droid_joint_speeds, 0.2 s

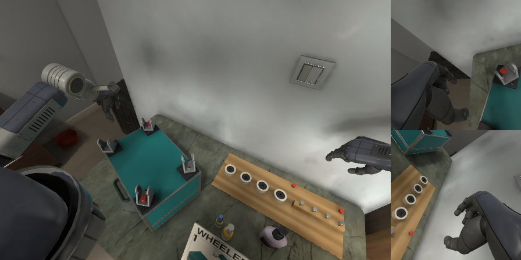R joints 73 77 -81 91 108 -63 -69, 514 -276 296, 33 3 -94, 26 96 12, 30, tips 15 16 124, 15 78 125, 6 43 75, -10 40 66, -22 39 60. L joints 91 77 -76 96 64 -70 23, 459 496 301, 0 0 -100, -94 -34 0, 36, tips 16 -11 125, 15 -82 125, 6 -43 74, -10 -40 66, -22 -39 59. Torso joints 630. Base. Camera 107 29 740, 63 24 -74, 36 -93 0

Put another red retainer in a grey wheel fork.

[0.21, -0.21, -0.34, -0.20, -0.48, 0.47, 0.22, 0.69, 0.000, 0.000, 0.000, 0.000, 0.000, 0.000, 0.000, 0.000, 0.000, 0.000, 0.000, 0.000, 0.000, 0.000, 0.000, 0.00, 0.00, 0.00, 0.00, 0.00, 0.00, 0.00, 0.62, 0.000, 0.000, 0.000, 0.000, 0.000, 0.000, 0.000, 0.000, 0.000, 0.000, 0.000, 0.000, 0.000, 0.000, 0.000, -0.001, 0.000, 0.000, 0.00]
